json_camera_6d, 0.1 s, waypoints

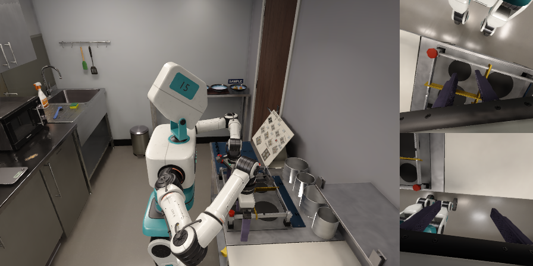R 157 338 923, 1 88 47, -2 47 -88, 128. L 172 284 1302, 1 88 47, -47 -42 78, 45. Base. Camera 1046, -1 -88 -47
{"right": {"position": [0.157, 0.338, 0.923], "rotation": [1.000, 0.002, -0.019, -0.018, 0.475, -0.880], "gripper": 0.128}, "left": {"position": [0.172, 0.284, 1.302], "rotation": [-0.884, 0.228, -0.407, -0.466, -0.416, 0.781], "gripper": 0.045}, "base": [0.000, 0.000, 0.000]}

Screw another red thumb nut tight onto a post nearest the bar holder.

{"right": {"position": [0.157, 0.338, 0.924], "rotation": [1.000, 0.002, -0.019, -0.018, 0.475, -0.880], "gripper": 0.128}, "left": {"position": [0.171, 0.262, 1.349], "rotation": [-0.755, 0.317, -0.574, -0.656, -0.352, 0.668], "gripper": 0.052}, "base": [0.000, 0.000, 0.000]}
